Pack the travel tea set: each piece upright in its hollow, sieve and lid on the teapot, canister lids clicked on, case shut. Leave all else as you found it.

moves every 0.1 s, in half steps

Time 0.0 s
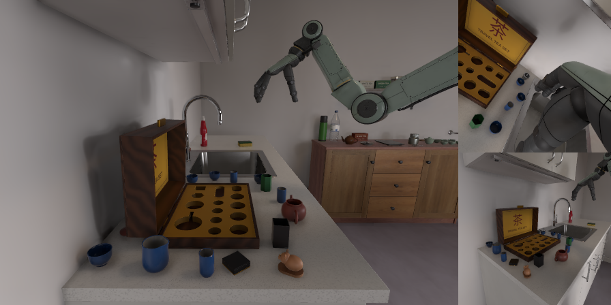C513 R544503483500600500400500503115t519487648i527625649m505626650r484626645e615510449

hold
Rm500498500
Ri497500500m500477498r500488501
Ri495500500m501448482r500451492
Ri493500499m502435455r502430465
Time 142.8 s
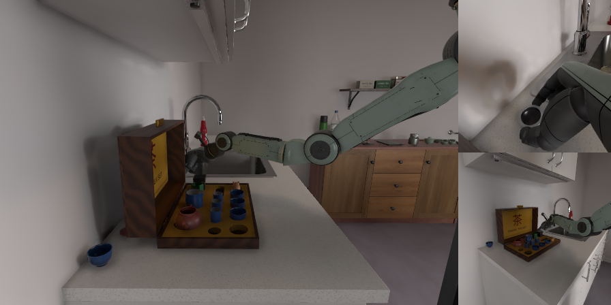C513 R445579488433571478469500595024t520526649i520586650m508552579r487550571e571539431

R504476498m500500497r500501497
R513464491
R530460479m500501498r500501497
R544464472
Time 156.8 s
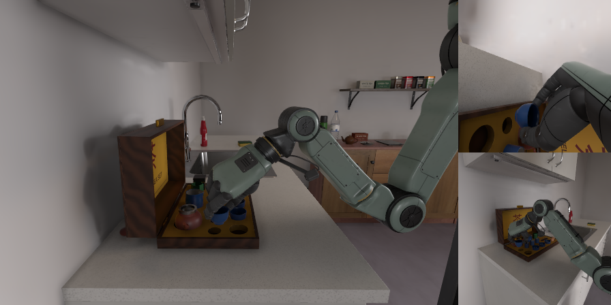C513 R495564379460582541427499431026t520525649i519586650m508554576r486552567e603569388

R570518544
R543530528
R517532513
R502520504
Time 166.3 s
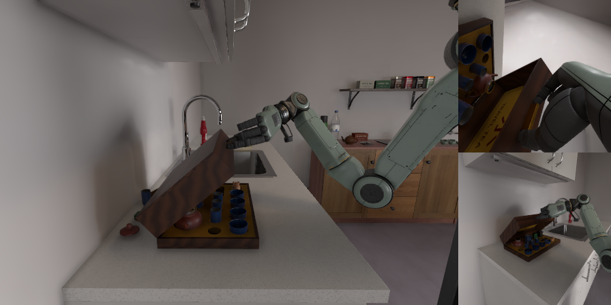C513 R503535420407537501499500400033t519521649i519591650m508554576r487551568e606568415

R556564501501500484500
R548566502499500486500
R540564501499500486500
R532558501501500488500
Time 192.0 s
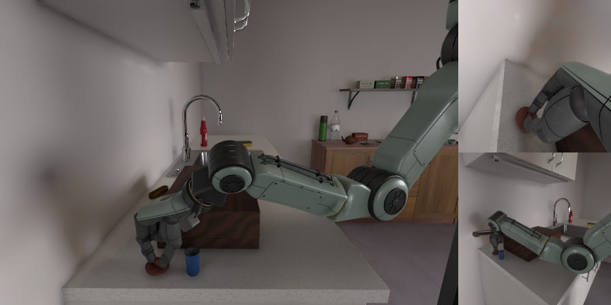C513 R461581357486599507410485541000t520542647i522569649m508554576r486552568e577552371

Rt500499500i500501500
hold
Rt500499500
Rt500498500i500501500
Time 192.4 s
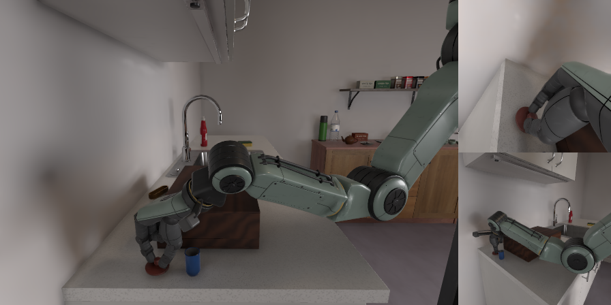C513 R461581357486599507410485541003t520541647i522571649m508554576r486552568e577552371

Rt500496500i499503500
Rt500496500
Rt501496500
hold
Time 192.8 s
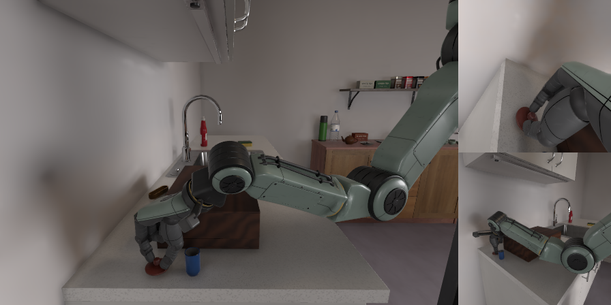C513 R461581357487599507410485541008t520537647i521574649m508554576r486552568e577552371

hold
R500490500t500500501i500501500m500500502r500499503
R500480500t499500501i500503500m500498508r500499506
R500470500t499499501m500500506r500499506
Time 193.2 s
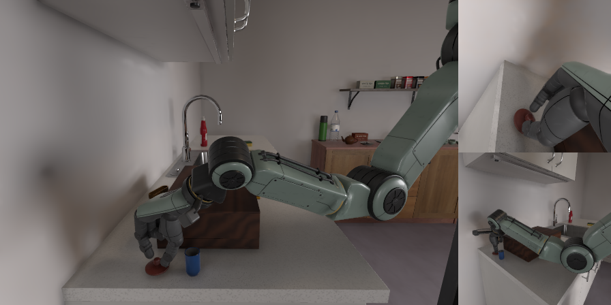C513 R461579357487599507410485541009t520536648i521576649m508553581r486551572e576551371

R500460500i499503501m500497506r500499506
R500438502m500498505r500498505
R499418506t500497500i499503500m500500506r500498505
R490412523500496498500t500494500i499505499
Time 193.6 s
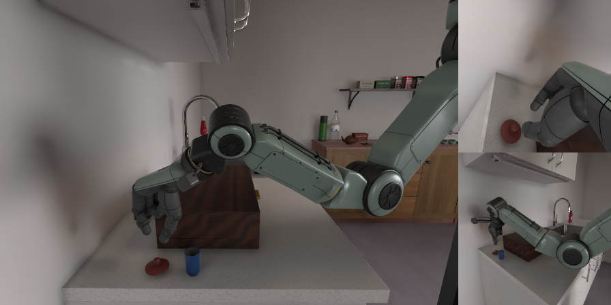C513 R461564358486599507410485540012t519534648i520579650m508552587r486549578e573548370

R480418544500492496500t500491500i499509499m500501502
R468444567497488494500t500489500i499511500m499500501r500500501
R459472586497484492500t500488500i499511500
R456490594497482492500t500488500i500511500
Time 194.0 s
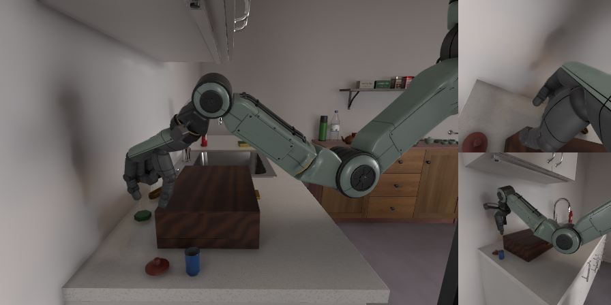C513 R453553374491599505405490531032t519521648i519592650m508552589r486549579e564542378

R456496594497482494500t500489500i500511500m500500501
R456500594497482494500
R456500594497482494500
R456504594497484494500
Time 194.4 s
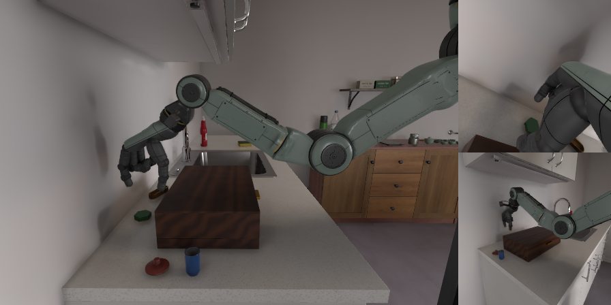C513 R444553395496600502402496517045t519512648i519601650m508552590r486549580e556533391

R458512592497484494500
R463534581497486494500
R469560565498488496500
R483580538498492500500
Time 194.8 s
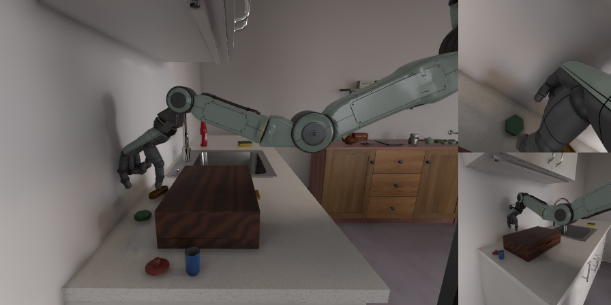C513 R436563411501600500400501507045t519512648i519601650m508552590r486549580e550523403

R493584515
R498570502
R500546498
R502522498
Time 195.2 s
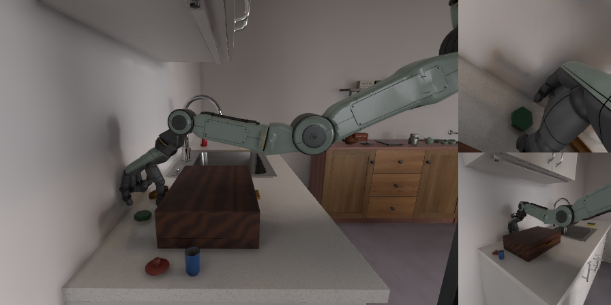C513 R436576412500600500400500507045t519512648i519601650m508552590r486549580e551524404

R502508498500500500500
hold
hold
R500510498
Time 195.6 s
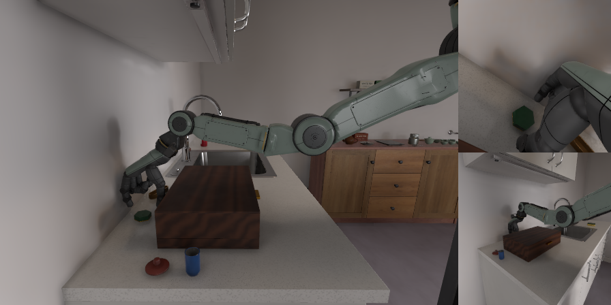C513 R436576412500600500400500507045t519512648i519601650m508552590r486549580e551525404

R498522498
R498530500
R500530500
R500524500
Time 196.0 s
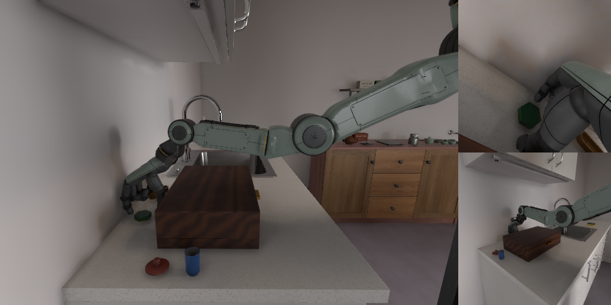C513 R436583412500600500400500507045t519512648i519601650m508552590r486549580e551525404

R500518500
hold
hold
R500500500
Rt500504500i500498500
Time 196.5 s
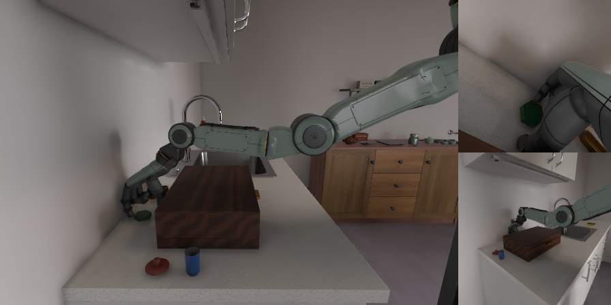C513 R436584412500600500400500507045t519512648i519601650m508552590r486549580e551525404

Rt500508500i500494500
Rt500511500i500491500
Rt500511500i500489500
Rt500510500i500489500
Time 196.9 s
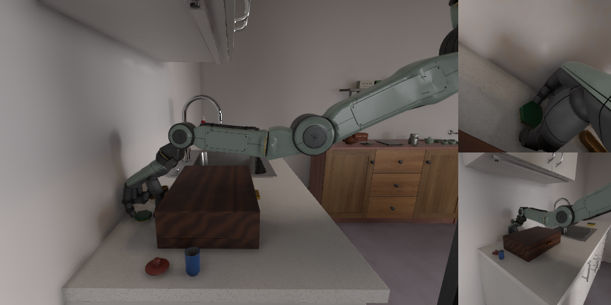C513 R436584412500600500400500507029t519524649i519591650m508552590r486549580e551525404

Rt500509500i501489500
Rt500509500i501489500
Rt501500500i500498500
Rt501507498i501492498m500500497r500500498
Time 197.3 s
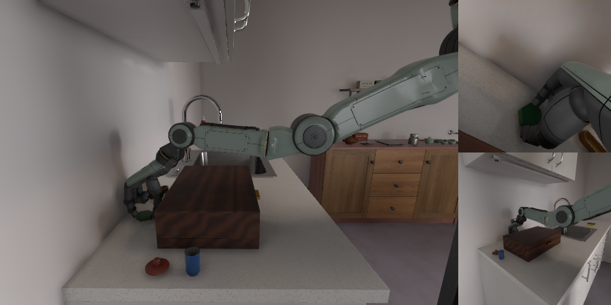C513 R436584412500600500400500507023t519527649i520586650m508552590r486549580e551525404

Rt502514496i502485496m500499496r500500496
Rt501517496i502483496
Rt501519496i502481496m500500496r500500496
Rm500500496r500500497
